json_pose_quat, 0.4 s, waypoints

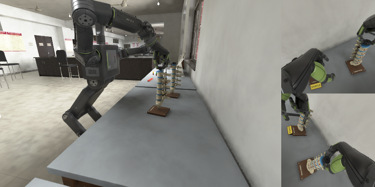R 480 -139 296, 0 0 -100, 87 50 0, 22, tips 15 28 124, 24 65 125, 7 65 125, -10 43 56, -22 42 51. L 455 73 291, -3 -41 -91, -100 8 0, 32, tips 15 -14 124, 15 -79 125, 7 -44 74, -10 -40 66, -22 -40 59. Base. Camera 565 -941 391, -24 92 -31, 97 25 -1
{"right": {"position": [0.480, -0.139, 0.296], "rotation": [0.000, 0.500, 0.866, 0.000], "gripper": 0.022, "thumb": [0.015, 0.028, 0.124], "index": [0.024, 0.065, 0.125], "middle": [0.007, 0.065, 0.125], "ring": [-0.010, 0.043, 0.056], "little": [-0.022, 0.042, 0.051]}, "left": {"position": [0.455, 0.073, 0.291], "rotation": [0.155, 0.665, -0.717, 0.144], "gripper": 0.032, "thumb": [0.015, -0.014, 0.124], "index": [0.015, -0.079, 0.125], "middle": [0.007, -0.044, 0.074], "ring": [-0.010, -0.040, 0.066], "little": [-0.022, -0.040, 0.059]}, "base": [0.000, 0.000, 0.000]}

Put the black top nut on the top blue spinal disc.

{"right": {"position": [0.481, -0.138, 0.294], "rotation": [0.000, 0.785, 0.620, 0.000], "gripper": 0.007, "thumb": [0.018, 0.048, 0.118], "index": [0.022, 0.056, 0.122], "middle": [0.006, 0.057, 0.122]}, "left": {"position": [0.456, 0.074, 0.291], "gripper": 0.033, "thumb": [0.015, -0.014, 0.125]}}
